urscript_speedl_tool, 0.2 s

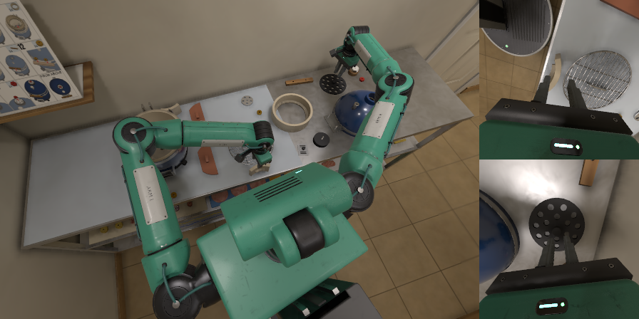R 497 863 879, -1 100 0, -48 -1 88, 19. L 65 834 372, 0 100 0, -44 0 90, 34. Base. Camera 940, -1 91 41, 100 1 0

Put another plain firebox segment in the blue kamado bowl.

speedl(in_tool([0.002, 0.000, -0.002, 0.00, 0.00, -0.02]), a=5) # right
rq_move(211) # right
speedl(in_tool([0.008, 0.001, 0.000, 0.00, 0.00, 0.00]), a=5) # left
rq_move(176) # left
set_base([0.000, 0.000, 0.00])
